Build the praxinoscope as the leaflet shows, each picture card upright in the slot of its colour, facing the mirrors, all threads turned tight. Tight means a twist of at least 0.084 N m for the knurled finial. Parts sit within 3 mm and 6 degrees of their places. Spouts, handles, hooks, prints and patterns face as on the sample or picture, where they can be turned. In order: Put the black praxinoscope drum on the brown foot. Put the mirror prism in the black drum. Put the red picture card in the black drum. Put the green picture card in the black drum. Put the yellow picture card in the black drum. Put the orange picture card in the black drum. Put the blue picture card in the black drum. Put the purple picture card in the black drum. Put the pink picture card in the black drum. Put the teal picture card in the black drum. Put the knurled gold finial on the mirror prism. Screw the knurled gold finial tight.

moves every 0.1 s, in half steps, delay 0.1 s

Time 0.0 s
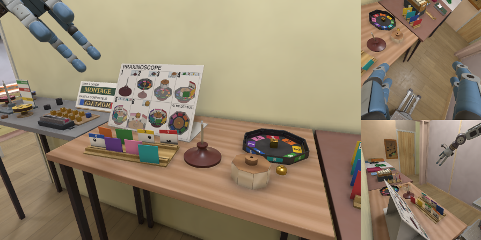C522 R456502340565573480516461409126t518426647i518574647m482574647r482426647e327423359

hold
B500496499
B500486497
B500472494
B501458491
B501447488
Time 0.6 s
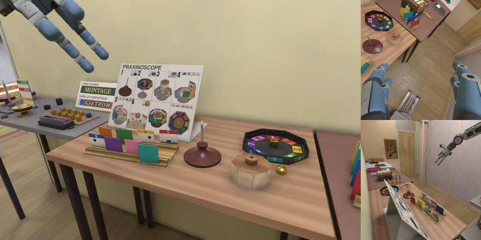C522 R463502334565573479515461409126t518426647i518574647m482574647r482426647e332423356

B501440486
B502436486
B503436486
B504440487
B504448488
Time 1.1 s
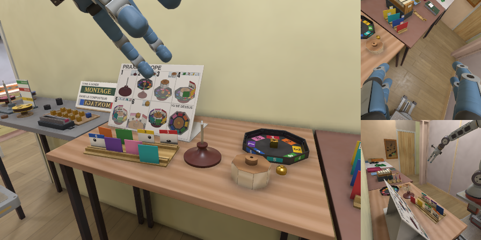C522 R497502311564573476510461408126t518426647i518574647m482574647r482426647e369423339

B503458491
B502470493
B501485496
hold
hold
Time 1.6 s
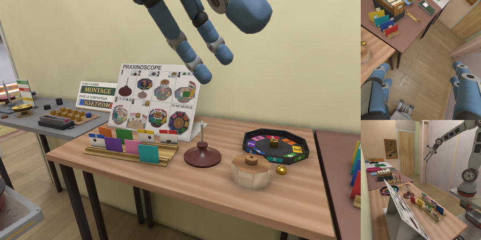C522 R509502301563573474508461408126t518426647i518574647m482574647r482426647e382423332

hold
hold
hold
R503500507497498501500t500502500i500498500m500498500r500502500
R510500515493492503500t500505500i500495500m500495500r500505500
R526500539485480510500t500508500i500492500m500492500r500508500
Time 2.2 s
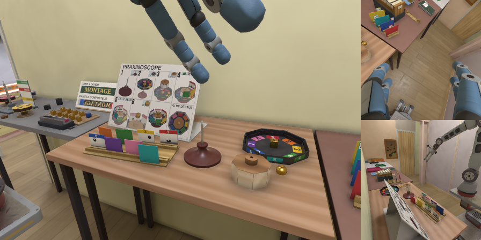C522 R509502302563573474508460409126t518427647i518573647m482573647r482427647e382423332

R540500561476470516500t500510500i500490500m500490500r500510500
R553504583472460520500t500510500i500490500m500490500r500510500
R559512592468454523500t500508500i500490500m500490500r500510500
R563532596465450523500t500506500i500490500m500490500r500510500
R564552599465448523500t500505500i500489500m500489500r500511500
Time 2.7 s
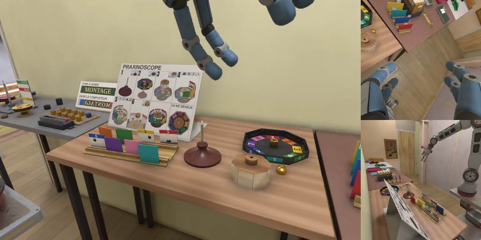C522 R521504321559577476544444429099t518442647i518557647m482557647r482443647e398424333

R564568599466448522500t500506500i500489500m500489500r500511500
R562576598467448520500t500507500i500489500m500489500r500511500
R562578598469446521500t500508500i500489500m500489500r500511500
R562576598469446521500t500508500i500489500m500489500r500511500
R563576596469446521500t500508500i500489500m500489500r500511500
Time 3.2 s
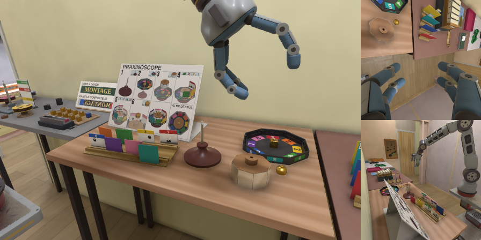C522 R536520344554581478576441472075t518451647i518542647m482542647r482458647e418429340

R563578596470446519500t500508500i500489500m500489500r500511500
R563578596472444520500t500508500i500493500m500493500r500507500
R562576598472444520500t500509500i500494500m500494500r500506500
R562576598473444518500t500510500i500495500m500495500r500505500
R562576598473442518500i500498499m500498499r500502499
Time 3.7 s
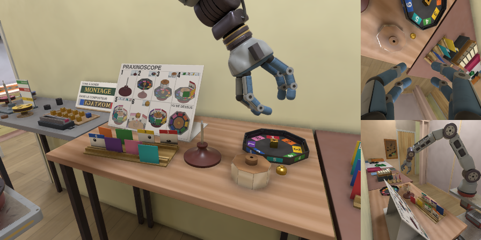C522 R554542372548585481585459533046t518466647i518528647m482528647r482472647e446448357

R563576596473442518500t500509498i500485496m500485496r500515496
R563576596474442517500t500502500i500499500m500499500r500501500
R562578598475442518500t500502499i500499500m500499500r500501500
R562576595476442516500t500501500i500506501m500506501r500494501
R555574587479446515500
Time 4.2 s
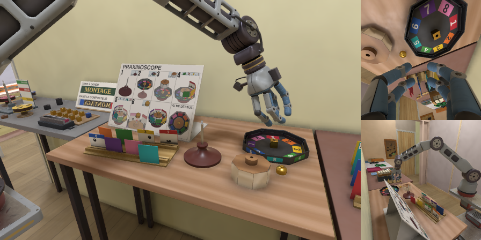C522 R570562398542589483561486578032t518474646i518522646m482522646r482478646e465475372

R547566573483454513500
R533548550489470507500
R520528526495484501500
R508508510498492499500
hold
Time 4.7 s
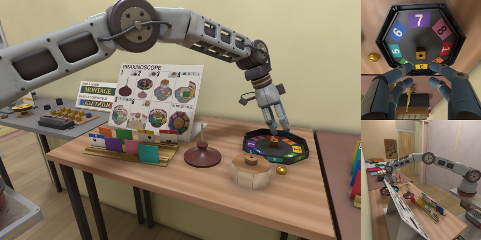C522 R578575411539591485536500593034t518475646i518525646m482525646r482475646e472495379

hold
hold
hold
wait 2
R499516497500502500500
R500530496
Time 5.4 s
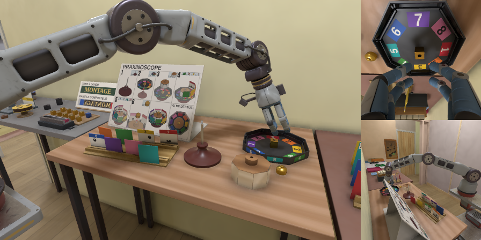C522 R579575412540591485535500594034t518475646i518525646m482525646r482475646e472495379

R500540496499502502500
R501534498
R500530500
R500524500i500499500m500499500r500501500
R500514500t500504500i500496500m500496500r500504500
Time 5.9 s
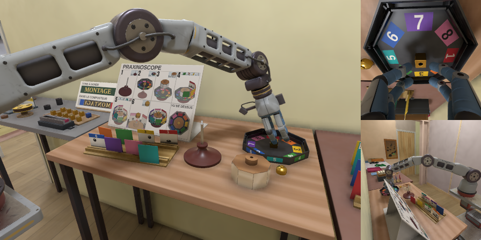C522 R579584411539591484536501593034t518475646i518525646m482525646r482475646e474500379

R500508500t500507500i500492500m500492500r500508500
Rt500510500i500490500m500490500r500510500
R500502500t500507498i500489497m500489497r500511497
Rt500517492i500474488m500474488r500526488
Rt500528485i500460475m500464477r500536477
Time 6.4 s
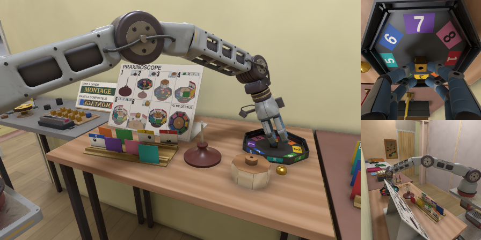C522 R579586411539591484536501593020t518482646i518519647m482515646r482485646e474501379

Rt500530483i500458473m500469479r500531479
Rt500531483i500457472m500471480r500529480
hold
hold
hold
R499498502
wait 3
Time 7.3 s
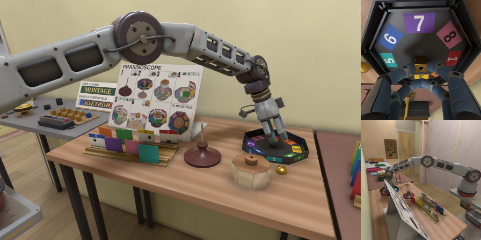C522 R579586411539591484536501593017t518484645i518517645m482505641r482495641e474501379

R498490499
R498476499
R494450499500498500500
R487428499502494501500
R463412496501482503500
R440410492500468507500
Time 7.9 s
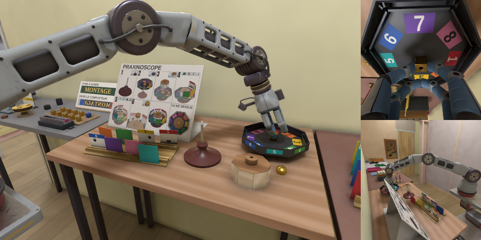C522 R577577411539591485534500594017t518484645i518517645m482505641r482495641e472494378

R414408488499456509500
R401412487500450507500
R392412486501446505500
R390418485501444505500
R390438485501444503500
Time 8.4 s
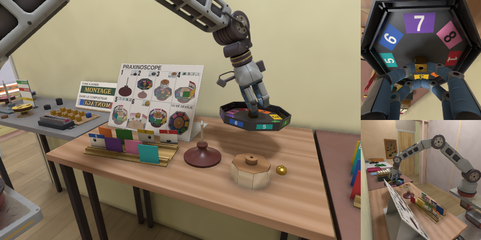C522 R555554409538593501497501600017t518484645i518517645m482505641r482495641e454459369

R390462485502444501500
R392488486503444499500
R394504485502446497500
R407520488503452495500
R425522490503460495500
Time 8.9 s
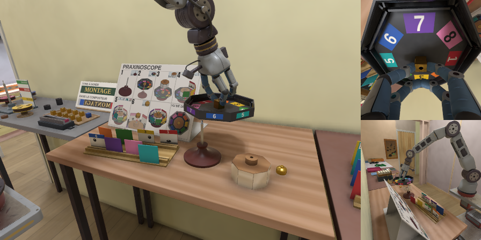C522 R524546405533592522445500584017t518484645i518517645m482505641r482495641e431437356

R453518493502474497500
R474510496501486498500
R491506499500494500500
hold
hold
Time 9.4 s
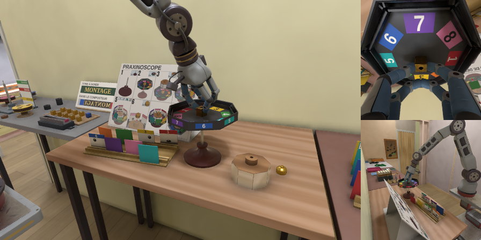C522 R515550404531591529432500574017t518484645i518517645m482505641r482495641e428435354

R500498500
hold
hold
hold
R500502500
R502506501
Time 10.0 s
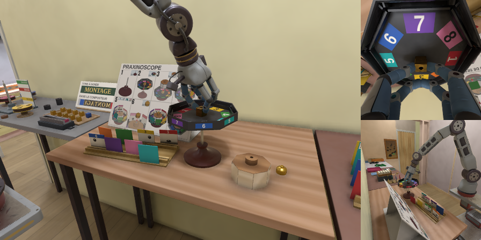C522 R515550404531591529432500573017t518484645i518517645m482505641r482495641e428435354

R503510499
R501510498500498500500
R500508500
R500508500
R500510500
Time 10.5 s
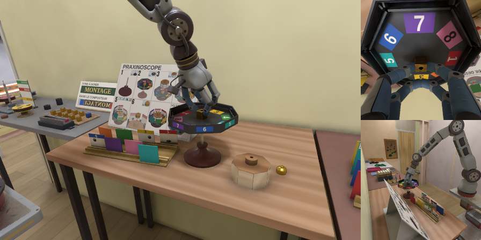C522 R515552404531591529431500573017t518484645i518517645m482505641r482495641e429436354

R500510500
R500508500
hold
hold
hold
R500506500
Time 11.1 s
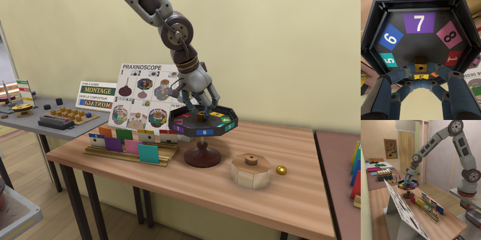C522 R516554404531591529431500573017t518484645i518517645m482505641r482495641e431437355

R500516500
R500528500
R498534499
R498540499
R500544500
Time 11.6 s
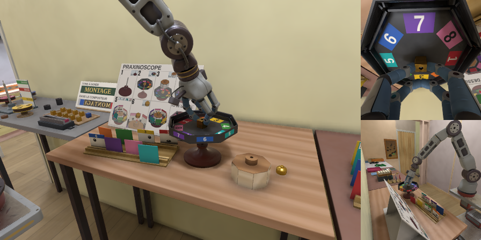C522 R515561404531591529431500573017t518484645i518517645m482505641r482495641e433439356

R500544500
R500542500
R500534500
R501528498t500523488i500465481m500477486r500523486
R498518499t500508497i500487496m500492496r500508496
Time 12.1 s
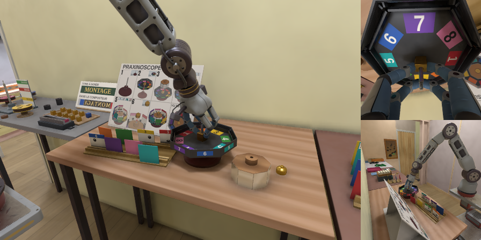C522 R515571404531591529431500573017t518484645i518517645m482505641r482495641e439443359

R500512500t500499500i500500501m500500501r500501500
Ri500501500m500501500r500499500
hold
Rt500500499i500500499m500500499r500500499
Rt500498500i500502500m500502500r500498500
Rt500493500i500506500m500510502r500490502
Rt500492501i500507500m500513503r500486503
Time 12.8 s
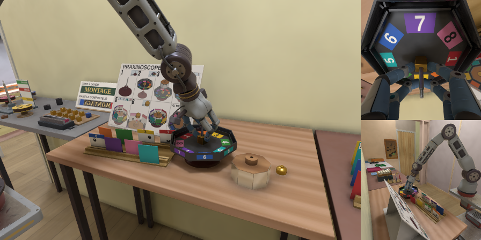C522 R516573404531591529431500573024t519480645i518521646m482508642r482492642e441444360

Rt500495501i500504500m500513504r500487504
Rt500499501m500509503r500491503
Rm500506502r500494502
hold
hold
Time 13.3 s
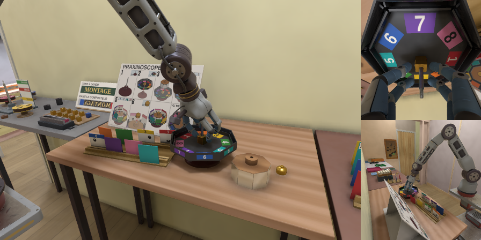C522 R516573404531591529431500573035t519475647i518526646m482523646r482477646e441444360

R498490499t500497500i500503500m500505500r500496500
R498478499t500496500i500504500m500505500r500495500
R500450500
R503428499500502500500
R511412490499506502500
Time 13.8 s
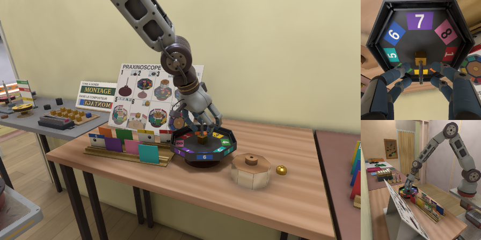C522 R515564404531591529432500573043t519471647i518529646m482529647r482471646e436440357

R522414478499510502500
R541422459499518502500
R555442444499526502500
R565486434499532502500
R570528430498534499500
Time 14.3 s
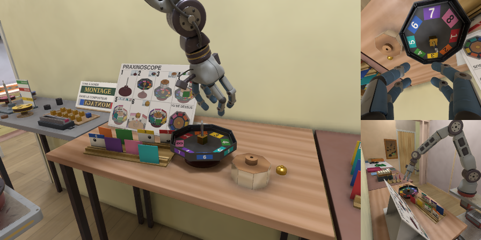C522 R525548395533591523444500583043t519471647i518530646m482529647r482470646e431437352

R574558428498534499500
R570566430499534497500
R563570438501532498500
R552564449501526498500
R534544467499516497500
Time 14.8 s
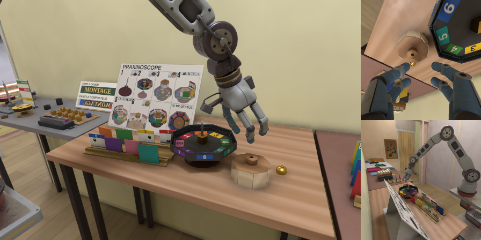C522 R543563377539591512470500595043t519471647i518530646m482529647r482470646e445445350

R516524481499508497500
hold
R502504497
hold
hold
hold
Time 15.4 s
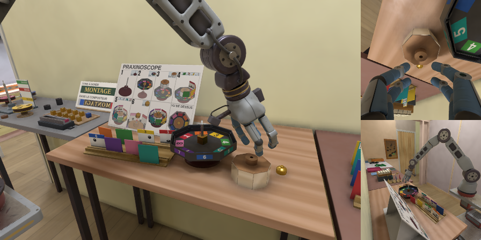C522 R546567373541591510476500597043t519471647i518530646m482529647r482470646e451449349

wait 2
R499508502
R499518502
R499528502
R499532502
R499530502
R500524500t500502500i500499500m500498500r500501500
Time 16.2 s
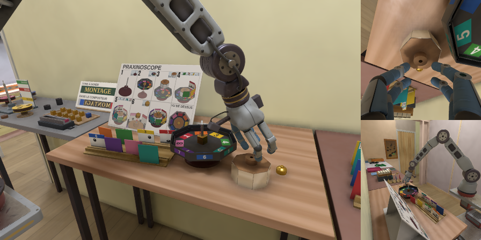C522 R546573374541591510475500597043t519471647i518530646m482529647r482470646e454452350

R500514500t500505500i500495500m500495500r500505500
R500508500t500508500i500492500m500492500r500508500
R500504500t500505500i500490500m500495500r500510500
Ri500496500m500495500r500505500
Ri500499500m500499500r500501500
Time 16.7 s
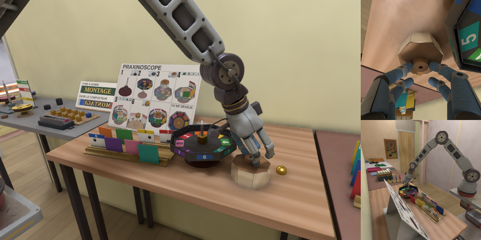C522 R546576374541591510475500597029t519477647i518523646m482523647r482479647e455453351

Rt500514495i500483494m500482494r500516494
Rt500525489i500467484m500467484r500532484
Rt500531484i500458476m500462477r500538477
R500498500t500529485i500459477m500476485r500524485
R500490500t500530485i500458475m500476485r500524485
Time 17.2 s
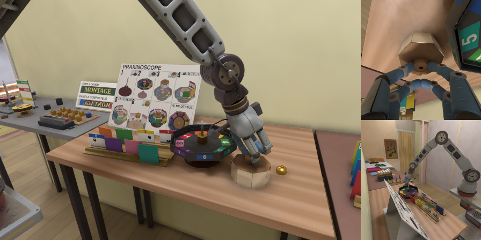C522 R546576374541591510475500597025t519480646i518521646m482505640r482495640e455453351

R500478500t500530484i500457474m500475484r500524484
R500452500
R499430502
R489412510500502500500t500531484i500456474m500473483r500527483
R479412520501506503500
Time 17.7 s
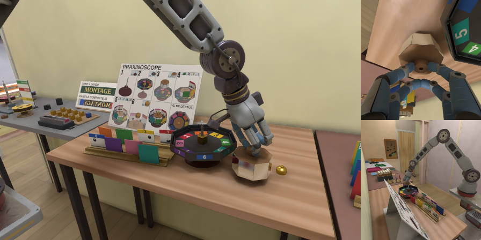C522 R546568374541591510476500597022t519482645i518520645m482505640r482495640e451449350

R461410537501510503500
R445412553499512502500
R433412565500514500500
R429422567500516500500
R428446569500516500500i500456472m500473481r500527482
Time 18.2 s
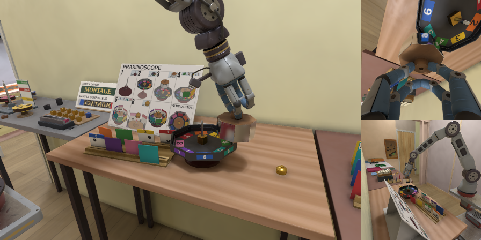C522 R533543386541591506486500599022t519482645i518520646m482505641r482495641e430436352

R429476567500516500500
R439502559502514501500
R450516549502512501500
R469518533
R482512517499504502500
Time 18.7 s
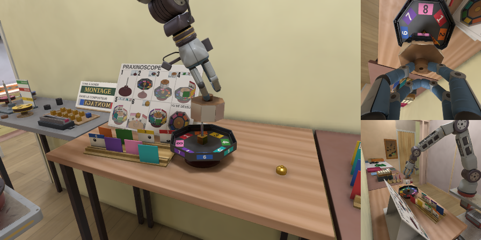C522 R517540401542591501498500600022t519482645i518520646m482505641r482495641e422434357

hold
hold
hold
hold
hold
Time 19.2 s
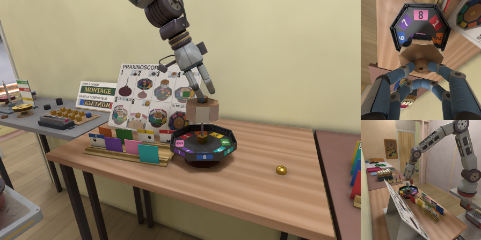C522 R516541402541591500499500600022t519482645i518520646m482505641r482495641e423434358

hold
hold
R498508499500496496500
R496516500502494492500
R495524501501494494500
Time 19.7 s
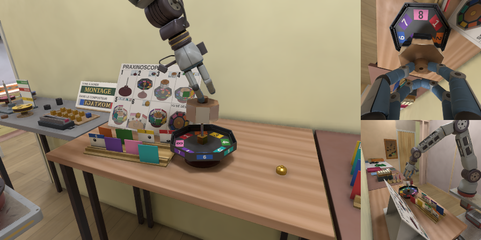C522 R516542402543590501498500600022t519482645i518520646m482505641r482495641e422434358

R496528500500496496500t499530485i501455472
R498532499
R498528499i501455472
R500528500t500531484i501456472
R499526502i501456473
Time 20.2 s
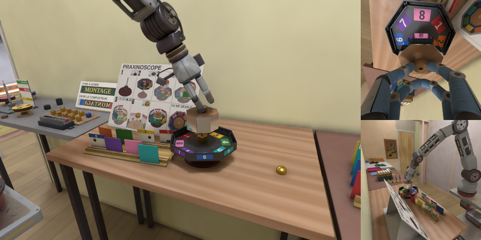C522 R515549402546589502495500600022t518481646i518519646m482505641r482495641e424435359

R500526500i501456473
R500520500i501456472
R500512500
hold
Ri501456472
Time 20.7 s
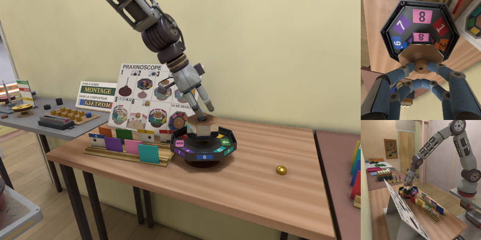C522 R515555402546589502495500600022t519482646i518520646m482505641r482495641e427437361

Ri501456472
R500500500i501456472
R500504500i501456472
R500508500i501456472
R500510500i501456472
R500510500i501456472
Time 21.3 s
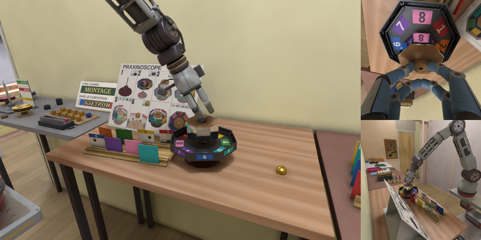C522 R515556402546589502495500600022t519482646i518520646m482505641r482495641e428438362

R500508500i501456472
R500508500i501456472
R500508500i501456472
R500510500i501456472
R500510500i501456472
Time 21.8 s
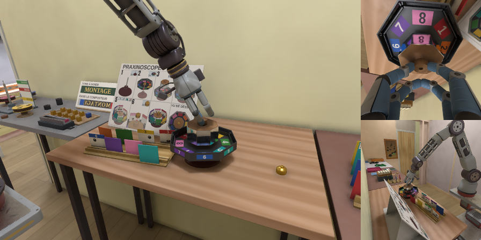C522 R515559402546589502495500600022t519482646i518520646m482505641r482495641e429438362

R500510500i501456472
R500510500i501456472
R500512500t500524489i501465481m500479487r500521487
R500510500t500509497i501487495m500492496r500508496
R500508500t500499500i500500501m500500501r500500501
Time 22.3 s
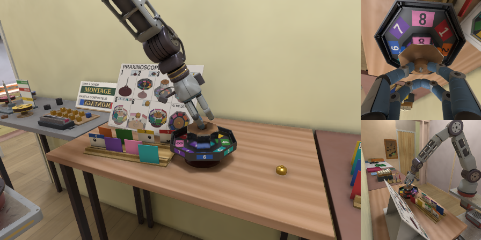C522 R515562402546589502495500600023t519481646i518520646m482505641r482495641e431440363

R500504500i500501500m500501500r500499500
hold
R500502500t500500499i500500499m500500499r500500499
Rt500498500i500502500m500502500r500498500
Rt500493500i500506500m500510502r500490502
Rt500491501i500508501m500516504r500484504
R500502500t500494501i500505501m500516504r500484504
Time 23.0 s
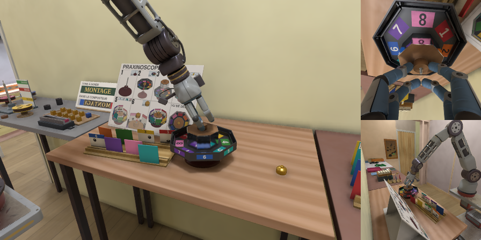C522 R515563402546589502495500600032t519476646i518524646m482510642r482490642e431440364

Rt500499501m500511503r500489503
Ri500499500m500506501r500494501
Rr500496501
hold
Rm500501501
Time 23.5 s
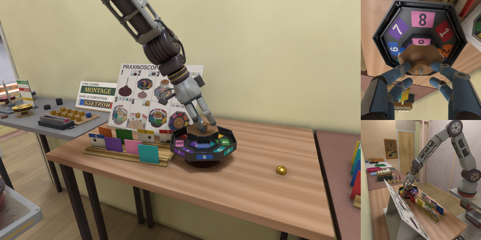C522 R515563402546589502495500600042t519471647i518529647m482528647r482471647e431440364

Rt500498500i500502500m500503501r500497500
Rm500503500
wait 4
R500492500t500504500i500496500m500497500r500504500
R500482500t500508500i500493500m500493500r500507500
R500460500t500511500i500490500m500490500r500510500
R496444502t500511500i500489500m500489500r500511500
